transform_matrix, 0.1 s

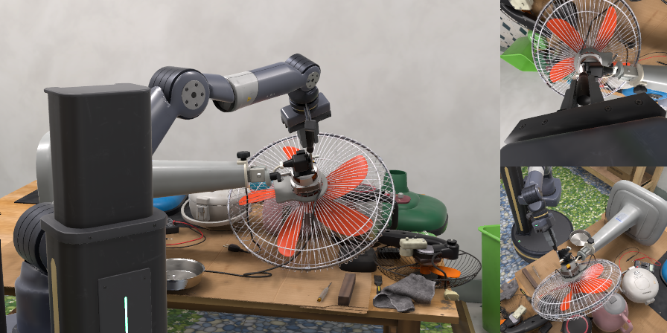R 210 -712 359, 39 -46 -80, 33 88 -35, 21. Camera -1120 416 683, 79 -57 -22, -58 -82 1
matrix: -0.859 0.331 0.391 0.210 0.128 0.878 -0.462 -0.712 -0.496 -0.346 -0.796 0.359; gripper: 0.021

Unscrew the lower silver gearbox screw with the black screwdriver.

matrix: -0.910 -0.148 0.388 0.210 -0.331 0.820 -0.466 -0.713 -0.249 -0.552 -0.795 0.355; gripper: 0.000
